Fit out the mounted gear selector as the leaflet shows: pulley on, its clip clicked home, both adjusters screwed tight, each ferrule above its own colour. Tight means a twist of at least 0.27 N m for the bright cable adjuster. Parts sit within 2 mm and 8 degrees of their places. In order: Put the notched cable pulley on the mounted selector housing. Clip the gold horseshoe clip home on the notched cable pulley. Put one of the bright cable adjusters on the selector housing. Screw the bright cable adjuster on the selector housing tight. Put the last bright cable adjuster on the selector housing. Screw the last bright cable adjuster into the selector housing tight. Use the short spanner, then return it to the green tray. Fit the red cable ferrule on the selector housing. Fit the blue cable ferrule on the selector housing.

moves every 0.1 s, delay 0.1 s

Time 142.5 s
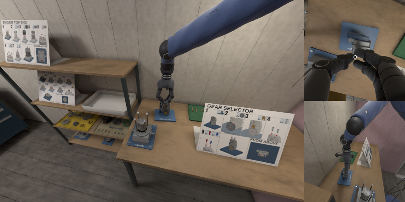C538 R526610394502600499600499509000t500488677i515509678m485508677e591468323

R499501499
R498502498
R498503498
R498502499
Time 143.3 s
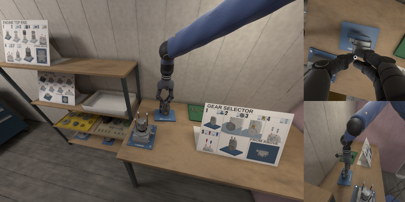C538 R525611394501600500600499509000t500489677i515509678m485507677e591469324

Rt500507497i500492497m500497499
R499500499501500501500
R499499500502500502500
R499499500501500502500i500491496
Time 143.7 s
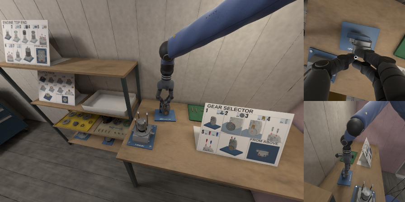C538 R525611394501600500600499509000t500490676i515509678m485505676e592469324

R499500499
R499501499t500503499i500493497m500501500
R499501499i500494498m500502501
Ri500500501
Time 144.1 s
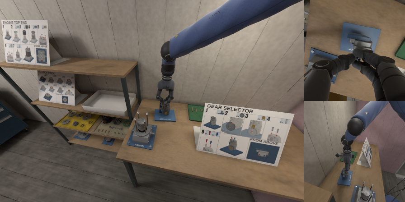C538 R525611394499600501600501509000t500492675i515505676m485505676e594469324

R499499499t500503499m500500501
Rt500504499i500498500m500499500
Rt500505498i500497499m500497499
Rt500506497i500495498m500496498
R499496499t500506497i500495498
R499493499t500501500i500499500m500500501
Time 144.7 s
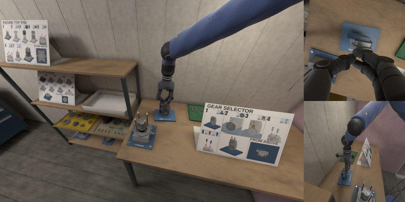C538 R525612394499600501600501509000t500493675i515505677m485506677e594470324

R499488499t500500501
R498485500m500501500
R498483500t500501500m500499500
R499483499
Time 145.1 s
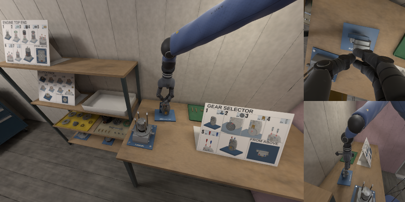C538 R525607395499600501600501509000t500492676i515506678m485507677e594467322

R499488499m500499500
hold
Ri500499500
hold
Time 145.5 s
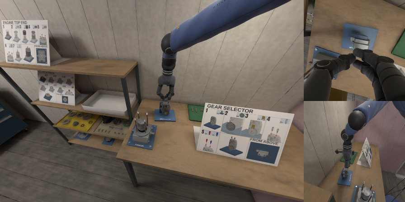C538 R525603394499600501600501509000t500492676i515506678m485506678e594465320

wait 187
Rt500499500i500501500m500501500
Rt500488504i500514505m500514505
Rt500461510i500541508m500537508
Rt500432505i500569504m500565505
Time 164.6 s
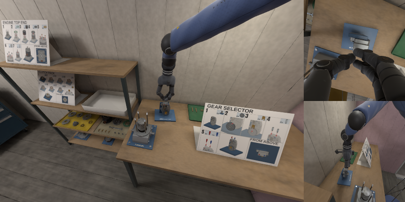C538 R525603394499600501600501509000t500490677i515508679m485509679e594465320

Rt500436499i500571496m500569497
Rt500453492
Rt500475492i500524493m500526493
Rt500489496m500511496
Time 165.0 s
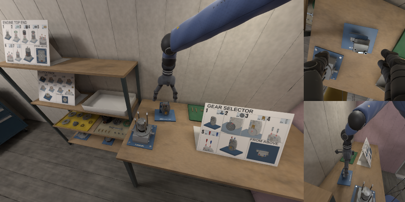C538 R525603394499600501600501509138t500420681i515582682m485580682e594465320

Rt500494498
R499499500500502500500t500504499i500495499m500497499
R500500500500506500500t500511499i500489499m500489499
R501501500500510500500i500489499
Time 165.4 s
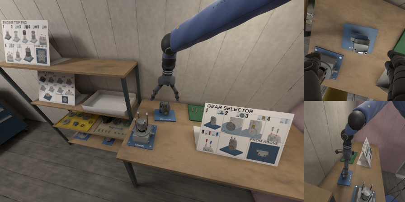C538 R526603395499600501600501508152t500409677i515589679m485589679e594465320

R502501500500512500500t500510499i500489499m500490499
R502501500500512500500t500508500i500488500m500489500
R502501499500512500500t500507500i500487500m500488500e503505503
R502501499500512500500t500506500i500487500m500488500
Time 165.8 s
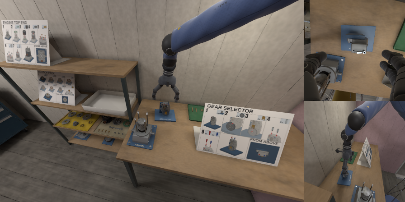C538 R527604395499600501600501492128t500423677i515573678m485575678e597468321

R502501500500511500500t500506500i500487500m500488500
R502501500499511500500t500507500i500487500m500488500
R502501500499512499500t500508500i500487500m500488500
R501501500500512499500t500509500i500487498m500488500
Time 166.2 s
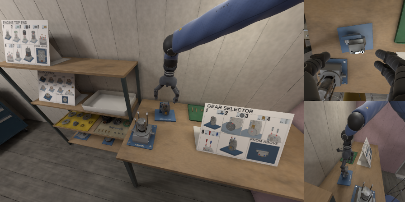C538 R528605395499600501597501475105t500431677i515558678m485560678e599469322

R500501500500512500500t500509500i500488493m500488497
R501501500500512500500t500509500i500488488m500488492
R502501500500511500500t500510500i500487485m500487486
R502501500500511499500t500510500i500489489m500488485
